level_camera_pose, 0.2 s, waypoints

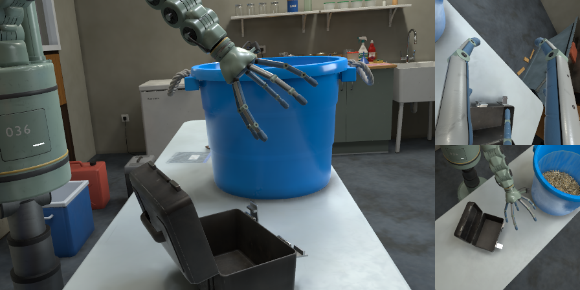R 149 188 985, 66 74 -13, -19 0 -98, 182, tips 0 -100 191, 95 -31 192, 59 81 191, -59 81 192, -95 -31 192. Camera 531, -2 25 97, 100 7 0
R537547496566574487481500402182t500500500i500500500m500500500r500500500l500500500

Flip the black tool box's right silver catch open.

R536556488560579490492493401182
